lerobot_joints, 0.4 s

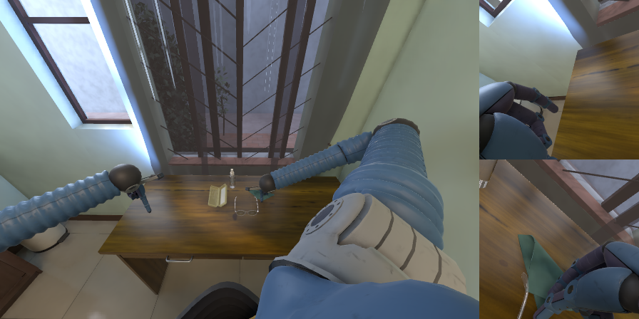R joints 20 90 -62 123 24 -65 115, 420 -609 19, -2 2 -100, 59 -81 -3, 5, tips 16 27 144, 15 60 142, 6 34 81, -9 31 71. L joints 80 22 -92 106 42 -85 88, 680 -86 211, 0 0 -100, -100 0 0, 85, tips 15 27 139, 15 -111 142, 6 -34 80, -8 -31 71. Torso joints 453. Camera 59 -67 767, 58 -57 -59, -70 -72 0
{"right_j1.pos": 20.3, "right_j2.pos": 90.4, "right_j3.pos": -62.2, "right_j4.pos": 123.1, "right_j5.pos": 24.5, "right_j6.pos": -65.3, "right_j7.pos": 115.0, "right_grip.pos": 4, "right_thumb_x.pos": 16.4, "right_thumb_y.pos": 27.1, "right_thumb_z.pos": 144.3, "right_index_x.pos": 15.1, "right_index_y.pos": 59.9, "right_index_z.pos": 142.0, "right_middle_x.pos": 6.2, "right_middle_y.pos": 34.1, "right_middle_z.pos": 81.5, "right_ring_x.pos": -8.8, "right_ring_y.pos": 31.5, "right_ring_z.pos": 70.8, "left_j1.pos": 80.2, "left_j2.pos": 21.8, "left_j3.pos": -91.9, "left_j4.pos": 106.3, "left_j5.pos": 42.4, "left_j6.pos": -84.7, "left_j7.pos": 87.7, "left_grip.pos": 73, "left_thumb_x.pos": 15.2, "left_thumb_y.pos": 27.0, "left_thumb_z.pos": 138.7, "left_index_x.pos": 15.1, "left_index_y.pos": -111.0, "left_index_z.pos": 142.1, "left_middle_x.pos": 6.5, "left_middle_y.pos": -34.0, "left_middle_z.pos": 80.3, "left_ring_x.pos": -8.5, "left_ring_y.pos": -31.1, "left_ring_z.pos": 70.5, "t1.pos": 453.4}

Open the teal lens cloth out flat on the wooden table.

{"right_j1.pos": 20.2, "right_j2.pos": 89.8, "right_j3.pos": -62.3, "right_j4.pos": 122.7, "right_j5.pos": 24.1, "right_j6.pos": -65.3, "right_j7.pos": 115.1, "right_grip.pos": 8, "right_thumb_x.pos": 15.1, "right_thumb_y.pos": 23.0, "right_thumb_z.pos": 143.7, "right_index_x.pos": 14.4, "right_index_y.pos": 59.9, "right_index_z.pos": 141.9, "right_middle_x.pos": 6.3, "right_middle_y.pos": 34.6, "right_middle_z.pos": 80.6, "right_ring_x.pos": -8.8, "right_ring_y.pos": 31.1, "right_ring_z.pos": 71.0, "left_j1.pos": 80.2, "left_j2.pos": 21.8, "left_j3.pos": -91.9, "left_j4.pos": 106.3, "left_j5.pos": 42.4, "left_j6.pos": -84.7, "left_j7.pos": 87.7, "left_grip.pos": 73, "left_thumb_x.pos": 15.2, "left_thumb_y.pos": 26.8, "left_thumb_z.pos": 138.8, "left_index_x.pos": 15.3, "left_index_y.pos": -110.9, "left_index_z.pos": 142.2, "left_middle_x.pos": 6.5, "left_middle_y.pos": -34.0, "left_middle_z.pos": 80.2, "left_ring_x.pos": -8.5, "left_ring_y.pos": -31.1, "left_ring_z.pos": 70.4, "t1.pos": 453.4}
